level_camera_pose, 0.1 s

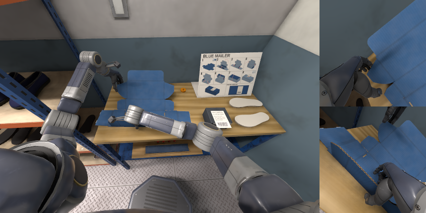R -141 571 351, 0 100 -6, -22 5 97, 45, tips 16 9 121, 14 93 125, 6 44 68, -10 41 60, -22 40 54. L -268 460 558, 8 98 -17, -11 -16 -98, 69, tips 15 -5 124, 21 -90 125, 4 -89 125, -12 -89 122, -27 -91 109. Base. Camera 589, 0 77 64, 100 0 0
R465643338500600494478505597045t500500500i500500500m500500500r500500500l500500500 L433615389508598483489484402069t500500500i500500500m500500500r500500500l500500500 B500500500

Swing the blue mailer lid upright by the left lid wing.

R466646337502599490479511597044t500498500i502495501m500500503r500500503l500499502 L433608381512598487485489402068t500499500i501503500
